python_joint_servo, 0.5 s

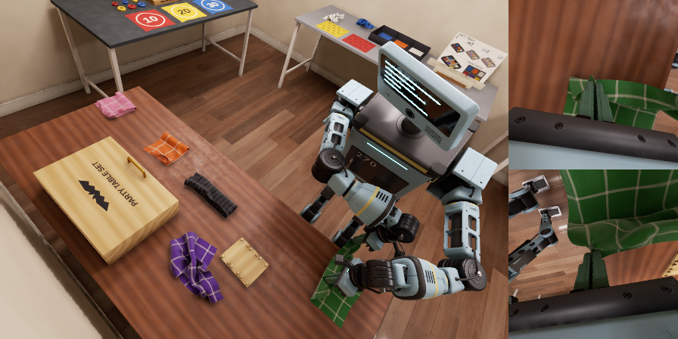R joints 112 -16 -92 77 86 -108 3, 388 110 124, 2 -33 -94, 100 2 1, 2. L joints 101 28 -70 80 86 -84 -40, 589 109 123, 1 -33 -94, -100 -3 0, 2. Torso joints 403. Base. Camera 1092 -18 1005, -57 -31 -76, -65 74 19
right.servo_j([1.959, -0.282, -1.597, 1.349, 1.499, -1.885, 0.047])
right.gripper.move(0.002)
left.servo_j([1.761, 0.497, -1.228, 1.400, 1.505, -1.463, -0.697])
left.gripper.move(0.002)
torso.move(0.403)
base.move(0.000, 0.000, 0.000)

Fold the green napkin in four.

right.servo_j([1.957, -0.258, -1.595, 1.384, 1.501, -1.888, 0.058])
right.gripper.move(0.001)
left.servo_j([1.764, 0.478, -1.230, 1.392, 1.499, -1.462, -0.686])
left.gripper.move(0.004)
base.move(0.000, 0.006, 0.000)
